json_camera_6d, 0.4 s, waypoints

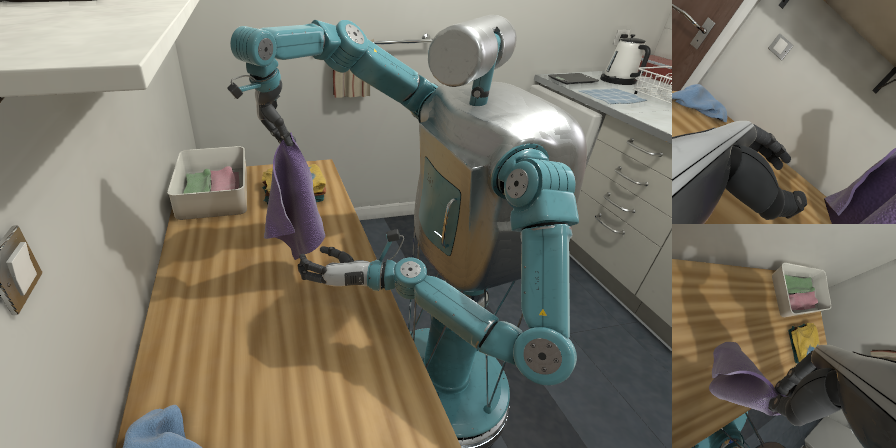R -112 -193 968, 54 79 29, -41 -6 91, 0, tips 18 41 123, 22 51 126, 4 44 123. L -48 71 946, -63 -34 69, 77 -35 53, 42, tips 15 -19 124, 21 -75 125, 4 -77 125. Base. Camera 772, 0 -83 -56
{"right": {"position": [-0.112, -0.193, 0.968], "rotation": [-0.738, 0.609, -0.292, -0.408, -0.057, 0.911], "gripper": 0.000, "thumb": [0.018, 0.041, 0.123], "index": [0.022, 0.051, 0.126], "middle": [0.004, 0.044, 0.123]}, "left": {"position": [-0.048, 0.071, 0.946], "rotation": [-0.063, -0.871, -0.487, 0.772, -0.352, 0.529], "gripper": 0.042, "thumb": [0.015, -0.019, 0.124], "index": [0.021, -0.075, 0.125], "middle": [0.004, -0.077, 0.125]}, "base": [0.000, 0.000, 0.000]}

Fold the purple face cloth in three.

{"right": {"position": [-0.112, -0.194, 0.968], "rotation": [-0.738, 0.609, -0.291, -0.407, -0.057, 0.912], "gripper": 0.000, "thumb": [0.021, 0.078, 0.102], "index": [0.017, 0.021, 0.108], "middle": [0.006, 0.035, 0.117]}, "left": {"position": [-0.091, 0.059, 0.950], "rotation": [-0.081, -0.890, -0.448, 0.848, -0.298, 0.439], "gripper": 0.044, "thumb": [0.015, -0.017, 0.124], "index": [0.021, -0.076, 0.125], "middle": [0.004, -0.077, 0.126]}, "base": [0.000, 0.000, 0.000]}
